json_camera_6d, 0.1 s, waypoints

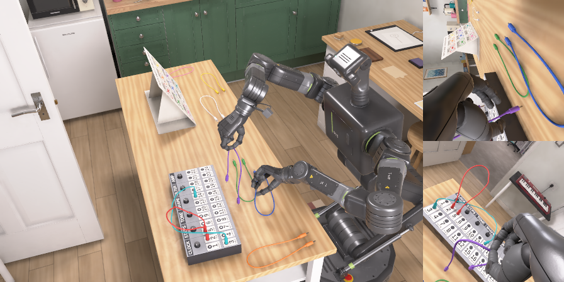R 73 27 1428, 7 77 63, -87 35 -33, 0, tips 18 40 107, 19 52 108, 7 45 63, -10 43 56, -22 41 51. L 172 181 1537, -68 66 32, 22 60 -77, 24, tips 15 -27 124, 24 -66 125, 6 -66 125, -10 -40 66, -22 -39 60. Base. Camera 1213, -6 -77 -63
{"right": {"position": [0.073, 0.027, 1.428], "rotation": [0.481, 0.531, -0.698, -0.874, 0.353, -0.334], "gripper": 0.000, "thumb": [0.018, 0.040, 0.107], "index": [0.019, 0.052, 0.108], "middle": [0.007, 0.045, 0.063], "ring": [-0.010, 0.043, 0.056], "little": [-0.022, 0.041, 0.051]}, "left": {"position": [0.172, 0.181, 1.537], "rotation": [0.701, 0.447, 0.556, 0.223, 0.603, -0.766], "gripper": 0.024, "thumb": [0.015, -0.027, 0.124], "index": [0.024, -0.066, 0.125], "middle": [0.006, -0.066, 0.125], "ring": [-0.010, -0.040, 0.066], "little": [-0.022, -0.039, 0.060]}, "base": [0.000, 0.000, 0.000]}

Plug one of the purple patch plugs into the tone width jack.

{"right": {"position": [0.073, 0.026, 1.428], "rotation": [0.473, 0.527, -0.706, -0.878, 0.346, -0.330], "gripper": 0.001, "thumb": [0.020, 0.061, 0.092], "index": [0.023, 0.034, 0.093], "middle": [0.007, 0.045, 0.063], "ring": [-0.011, 0.043, 0.056], "little": [-0.021, 0.041, 0.051]}, "left": {"position": [0.172, 0.180, 1.537], "rotation": [0.703, 0.447, 0.553, 0.221, 0.602, -0.767], "gripper": 0.025, "thumb": [0.015, -0.026, 0.124], "index": [0.024, -0.067, 0.125], "middle": [0.006, -0.068, 0.125], "ring": [-0.010, -0.040, 0.065], "little": [-0.021, -0.039, 0.060]}, "base": [0.000, 0.000, 0.000]}
